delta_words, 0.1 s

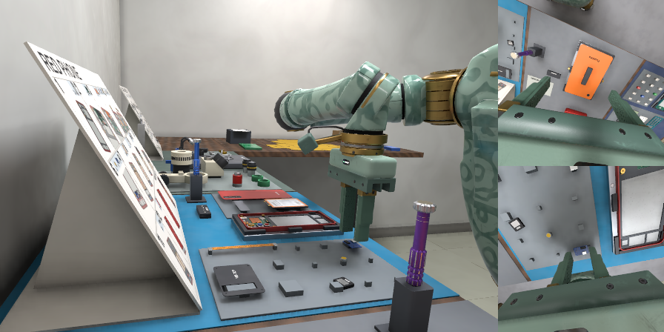R 174 187 527, 1 100 0, -27 0 96, 32. L 231 -14 150, 0 100 0, 40 0 -91, 110. Base. Camera 221, 1 18 98, 100 -5 0

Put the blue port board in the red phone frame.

R left 1 down 4 ccw 1 L right 0 B500500500
